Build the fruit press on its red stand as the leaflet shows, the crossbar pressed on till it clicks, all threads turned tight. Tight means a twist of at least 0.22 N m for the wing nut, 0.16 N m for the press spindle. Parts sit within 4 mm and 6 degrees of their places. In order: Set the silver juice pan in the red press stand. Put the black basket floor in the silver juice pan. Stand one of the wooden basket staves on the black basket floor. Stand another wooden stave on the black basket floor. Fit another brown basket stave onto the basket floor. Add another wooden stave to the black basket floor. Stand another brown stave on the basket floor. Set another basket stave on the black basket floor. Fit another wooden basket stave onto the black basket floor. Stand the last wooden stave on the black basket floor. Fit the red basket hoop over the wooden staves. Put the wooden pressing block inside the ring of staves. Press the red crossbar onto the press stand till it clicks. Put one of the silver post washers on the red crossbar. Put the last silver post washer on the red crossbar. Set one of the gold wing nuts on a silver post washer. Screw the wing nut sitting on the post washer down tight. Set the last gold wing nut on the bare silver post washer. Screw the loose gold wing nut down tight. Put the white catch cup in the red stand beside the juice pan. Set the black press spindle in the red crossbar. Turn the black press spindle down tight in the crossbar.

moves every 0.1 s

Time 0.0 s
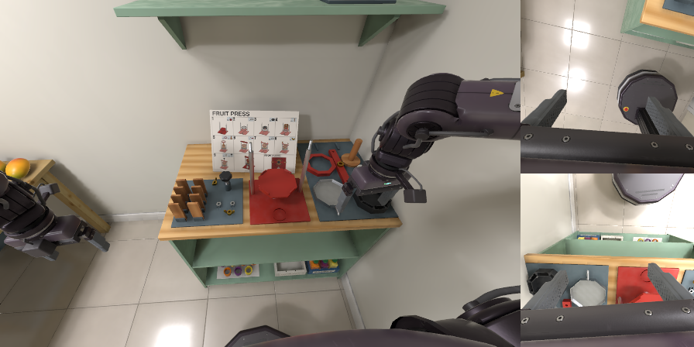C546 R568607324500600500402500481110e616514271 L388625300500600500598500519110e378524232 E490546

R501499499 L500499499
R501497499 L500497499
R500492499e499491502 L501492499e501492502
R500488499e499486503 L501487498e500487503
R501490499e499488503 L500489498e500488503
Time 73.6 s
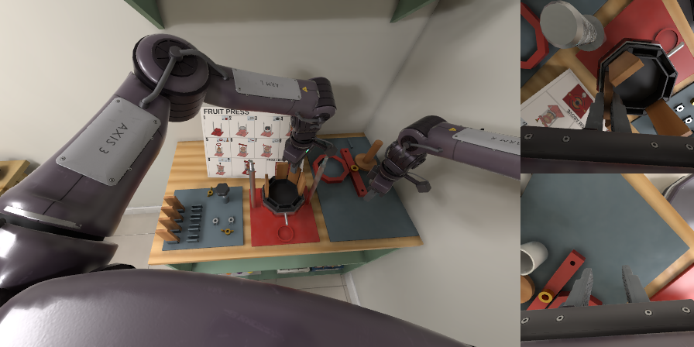C554 R599652336500600500435500424040e615545273 L532635351500600500434500425009e470537317 E511554

hold
hold
hold
hold
hold
hold
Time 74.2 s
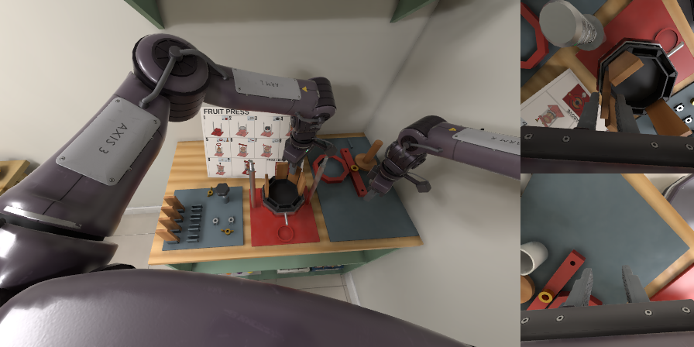C554 R599652336500600500435500424040e615545273 L532635351500600500434500425022e470537317 E511554

hold
L499500498
hold
hold
hold
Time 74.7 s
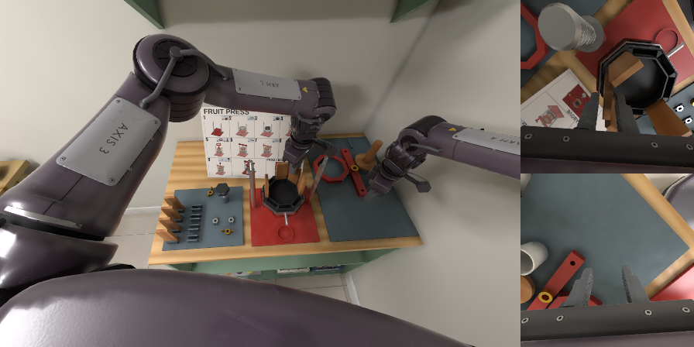C554 R599652336500600500435500424040e615545273 L532635350500600500434500425022e470537317 E511554

hold
hold
L497483500
L492468501500498500504
L474470506500494500500
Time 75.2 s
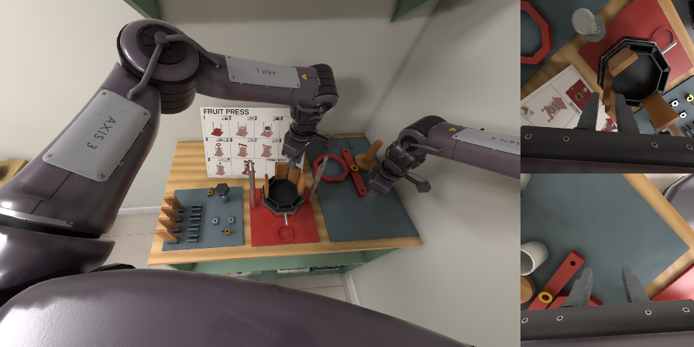C554 R599653336500600500435500424040e615545273 L529627351500600500436500423022e467533317 E511554

L454482511500491500500
L444491515500490500500
L442497515500490500500e460495502
L443501510500489500500
L443501504500489500500
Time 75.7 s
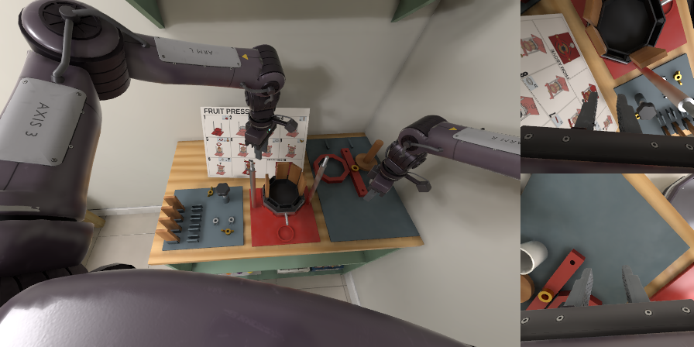C554 R599652336500600500435500424040e616545273 L500624358500600500453500412026e444529318 E511554

L443503497500490500500
L442505491500490500500
L443507486500490500500e455501487
L445507482499489501500
L446508479499489501500
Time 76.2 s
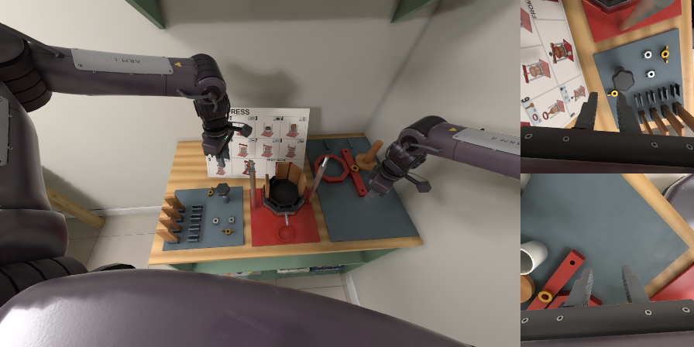C554 R599652336500600500435500424040e616545273 L469628352500600500471500404026e416530312 E511554

L447509478500490500500
L447508478500490500500
L447508477500489500500
L448509477500490500500
L448511477500490501500e468512466
